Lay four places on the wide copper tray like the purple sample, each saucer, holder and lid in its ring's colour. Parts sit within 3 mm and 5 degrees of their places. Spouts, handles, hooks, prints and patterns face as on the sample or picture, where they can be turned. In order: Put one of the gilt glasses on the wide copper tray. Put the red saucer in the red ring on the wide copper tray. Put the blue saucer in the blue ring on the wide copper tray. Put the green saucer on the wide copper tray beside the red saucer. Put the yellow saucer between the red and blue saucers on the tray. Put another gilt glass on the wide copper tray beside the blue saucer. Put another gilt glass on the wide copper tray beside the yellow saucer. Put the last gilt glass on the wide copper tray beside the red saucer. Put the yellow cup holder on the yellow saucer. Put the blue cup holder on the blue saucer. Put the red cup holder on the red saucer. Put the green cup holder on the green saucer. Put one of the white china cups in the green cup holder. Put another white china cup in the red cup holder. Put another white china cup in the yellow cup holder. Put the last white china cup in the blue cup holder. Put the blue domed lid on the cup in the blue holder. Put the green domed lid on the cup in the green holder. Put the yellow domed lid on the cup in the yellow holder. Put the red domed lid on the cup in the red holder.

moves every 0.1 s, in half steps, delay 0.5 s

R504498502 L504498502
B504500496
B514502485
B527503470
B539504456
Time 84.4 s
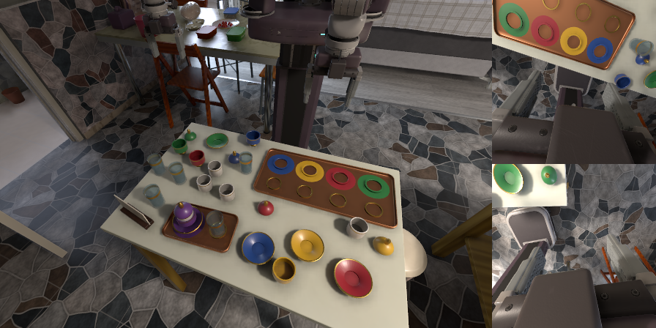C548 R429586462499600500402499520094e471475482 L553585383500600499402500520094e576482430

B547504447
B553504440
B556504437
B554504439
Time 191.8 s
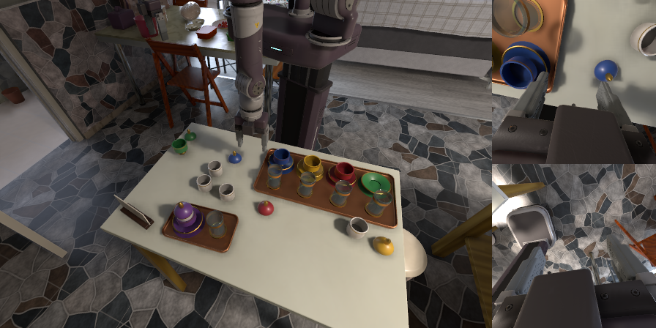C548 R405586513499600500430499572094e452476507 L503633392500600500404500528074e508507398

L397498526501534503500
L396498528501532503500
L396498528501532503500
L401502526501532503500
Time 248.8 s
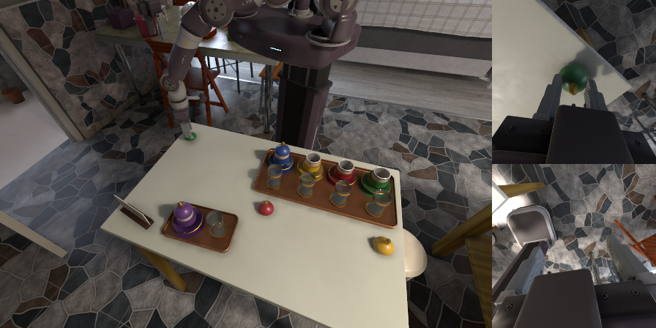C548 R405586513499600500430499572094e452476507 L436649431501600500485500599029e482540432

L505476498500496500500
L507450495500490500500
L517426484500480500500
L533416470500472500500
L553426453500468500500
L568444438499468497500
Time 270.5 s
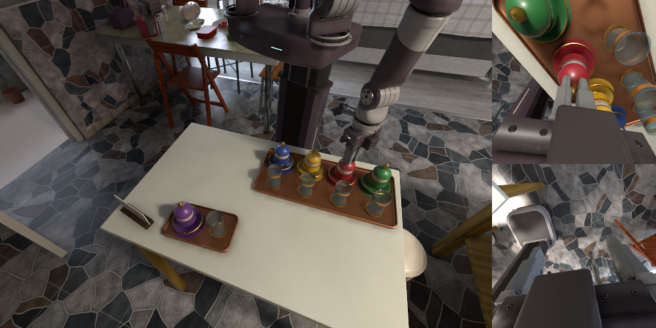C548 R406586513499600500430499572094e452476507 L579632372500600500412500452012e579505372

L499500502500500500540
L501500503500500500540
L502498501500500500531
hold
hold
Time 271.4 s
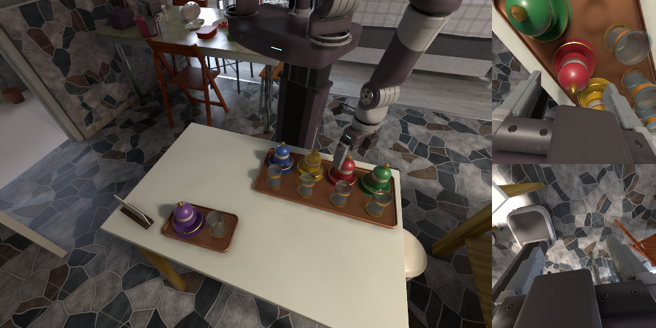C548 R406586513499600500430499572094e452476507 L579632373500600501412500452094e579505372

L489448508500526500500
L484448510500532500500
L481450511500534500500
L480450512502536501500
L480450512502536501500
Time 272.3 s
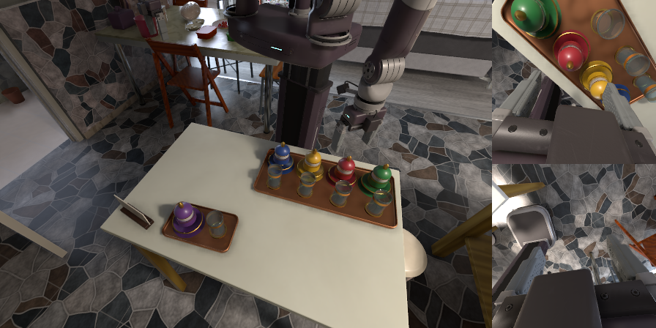C548 R406586513499600500430499572094e452476507 L576616375500600500403500474094e574490380

L487468509500524500500
L490478506499518502500
L495488504
Le500494482
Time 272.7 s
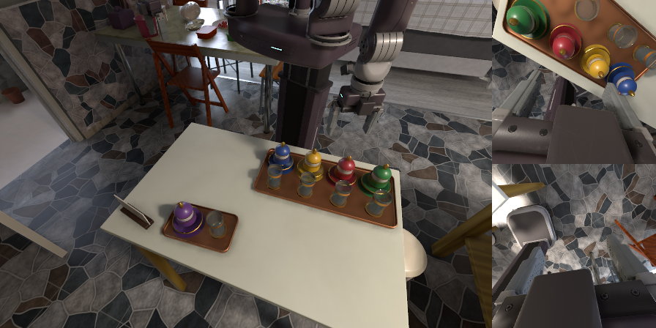C548 R406586513499600500430499572094e452476507 L572606377500600500400500497094e569479387

Le501496480
hold
hold
hold
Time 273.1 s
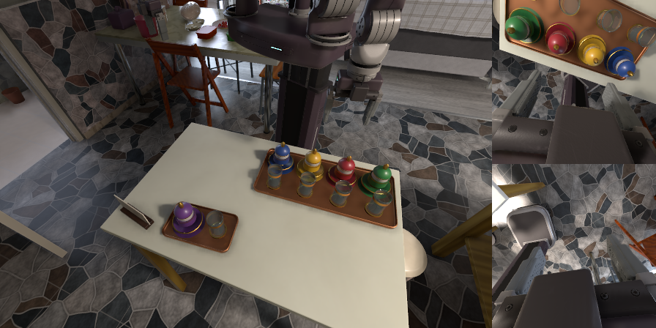C548 R406586513499600500430499572094e452476507 L568598379501600499402501518094e566472391

hold
hold
hold
hold
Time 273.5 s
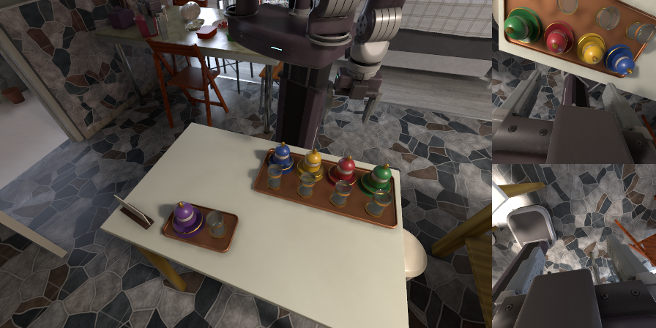C548 R406586513499600500430499572094e452476507 L567597379500600500402500520094e566471389

hold
hold
hold
hold
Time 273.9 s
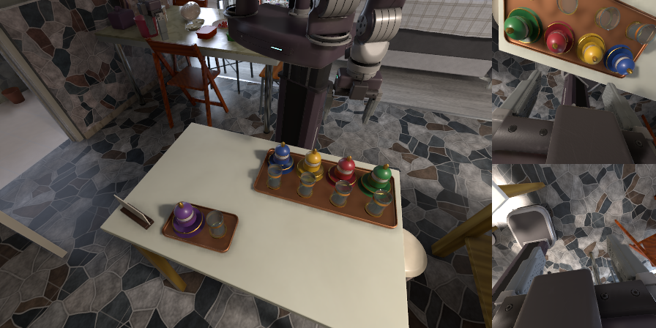C548 R406586513499600500430499572094e452476507 L567597379500600500402500520094e566471389

hold
hold
hold
hold
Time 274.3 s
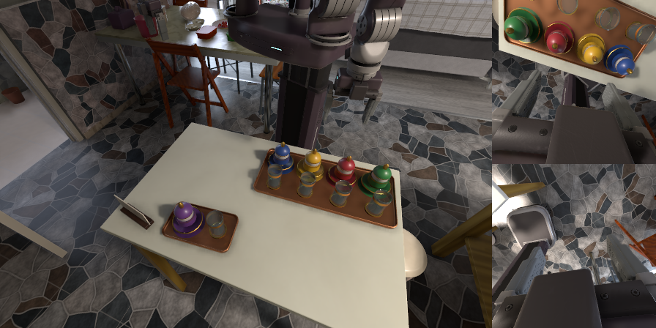C548 R406586513499600500430499572094e452476507 L567597379500600500402500520094e566471389

hold
hold
hold
hold
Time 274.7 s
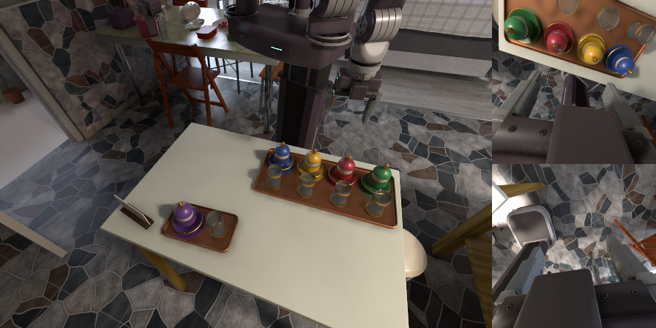C548 R406586513499600500430499572094e452476507 L567597379500600500402500520094e566471389

done
